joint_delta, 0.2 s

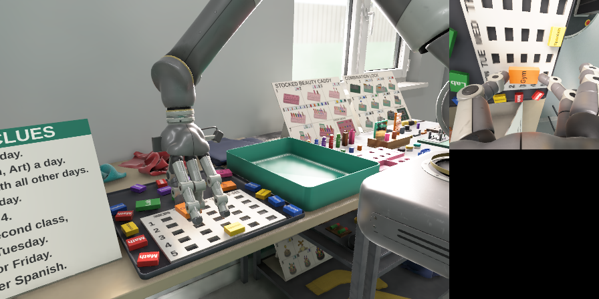R joints -11 34 23 106 -22 56 -155, 483 279 77, -14 6 -99, -99 6 15, 58, tips 0 -42 176, 30 111 168, 0 39 178, -30 113 167. Torso joints 722. Base. Camera -83 562 387, 79 -54 -29, -57 -82 -3

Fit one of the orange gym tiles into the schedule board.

R495465497564525487502485t500503499i500501499m500496499r500503497 T499 B500500500
